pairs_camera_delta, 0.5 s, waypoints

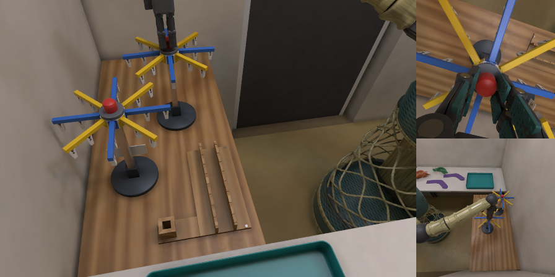R -122 -298 838, 0 65 76, 18 75 -64, 29. Base. Camera 1497, 0 -65 -76

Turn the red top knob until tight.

position x=+0 y=+1 z=+0 rotation rx=-0.1 ry=+29.3 rz=+34.0 grip=-6 | base forward=+0 left=+0 turn_left=+0.0
